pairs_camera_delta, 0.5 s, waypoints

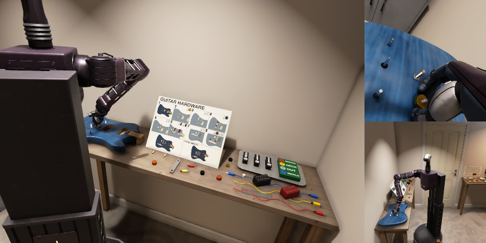R -497 31 1205, -7 89 44, -68 -37 63, 27, tips 12 19 104, 20 59 105, 6 59 105, -8 34 55, -18 33 49. Base. Camera 657, 7 -90 -44

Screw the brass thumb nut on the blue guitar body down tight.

position x=-1 y=+0 z=+0 rotation rx=+4.0 ry=-55.9 rz=-27.6 grip=+1 thumb thumb_x=+0 thumb_y=-1 thumb_z=+0 index index_x=+0 index_y=+0 index_z=+0 middle middle_x=+0 middle_y=+0 middle_z=+0 little little_x=+0 little_y=+0 little_z=+0 | base forward=+0 left=+0 turn_left=+0.0
